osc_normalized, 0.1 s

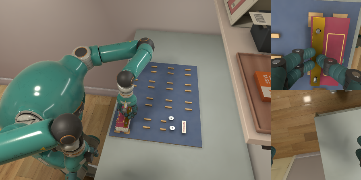R 371 -345 1073, 0 0 -100, 0 100 0, 126, tips 0 -75 146, 12 74 147, -12 74 147. L 385 59 885, 2 1 -100, -99 -12 -2, 1, tips 0 9 146, 12 -9 147, -12 -9 147. Base. Camera 615 -610 1754, -19 68 -70, 96 27 0

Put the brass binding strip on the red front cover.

[0.000, 0.000, 0.000, 0.000, 0.000, 0.000, -1.00, 0.000, 0.000, 0.000, 0.000, 0.000, 0.000, 0.000, 0.000, 0.000, 0.005, 0.002, 0.011, 0.000, 0.000, 0.000, 1.00, 0.000, 0.062, 0.019, 0.000, -0.050, 0.013, 0.000, -0.056, 0.012, 0.000, 0.000, 0.000]
